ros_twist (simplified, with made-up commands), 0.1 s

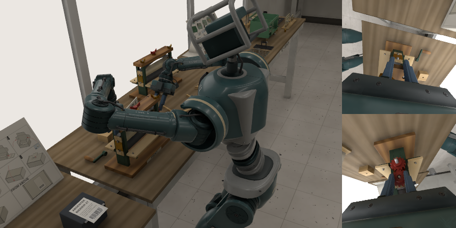R 450 -128 153, 0 64 -77, -100 -2 -2, 26. L 445 196 217, 0 0 -100, 100 1 0, 25. Base. Camera -400 1070 986, 47 -72 -51, -86 -51 -5

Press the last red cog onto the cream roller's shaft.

right_twist: {linear: {x: 0.004, y: -0.036, z: 0.001}, angular: {x: 0.00, y: 0.00, z: 0.00}}
right_gripper: {position: 0.000}
left_twist: {linear: {x: -0.004, y: 0.024, z: 0.003}, angular: {x: 0.00, y: 0.00, z: 0.00}}
left_gripper: {position: 0.025}
cmd_vel: {linear: {x: 0.000, y: 0.000}, angular: {z: 0.00}}
